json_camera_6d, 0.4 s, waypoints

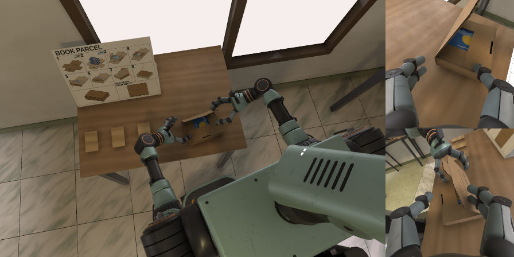R 105 -61 1094, -81 46 35, -22 -81 54, 66, tips 0 -41 146, 12 40 146, -12 43 146. L -54 0 1163, 59 -27 76, 66 71 -26, 92, tips 0 56 146, 12 -54 146, -12 -54 147. Base. Camera 1151, 2 -32 -95
{"right": {"position": [0.105, -0.061, 1.094], "rotation": [-0.536, -0.363, -0.762, -0.225, -0.809, 0.543], "gripper": 0.066, "thumb": [0.000, -0.041, 0.146], "index": [0.012, 0.040, 0.146], "middle": [-0.012, 0.043, 0.146]}, "left": {"position": [-0.054, 0.000, 1.163], "rotation": [0.462, -0.654, -0.599, 0.659, 0.705, -0.261], "gripper": 0.092, "thumb": [0.000, 0.056, 0.146], "index": [0.012, -0.054, 0.146], "middle": [-0.012, -0.054, 0.147]}, "base": [0.000, 0.000, 0.000]}

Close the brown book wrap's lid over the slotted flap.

{"right": {"position": [0.092, -0.018, 1.114], "rotation": [-0.534, -0.367, -0.762, -0.229, -0.805, 0.548], "gripper": 0.064, "thumb": [0.000, -0.041, 0.146], "index": [0.012, 0.041, 0.146], "middle": [-0.012, 0.038, 0.147]}, "left": {"position": [-0.054, 0.003, 1.169], "rotation": [0.481, -0.641, -0.597, 0.662, 0.713, -0.232], "gripper": 0.077, "thumb": [0.000, 0.046, 0.147], "index": [0.012, -0.054, 0.146], "middle": [-0.012, -0.054, 0.147]}, "base": [0.000, 0.000, 0.000]}
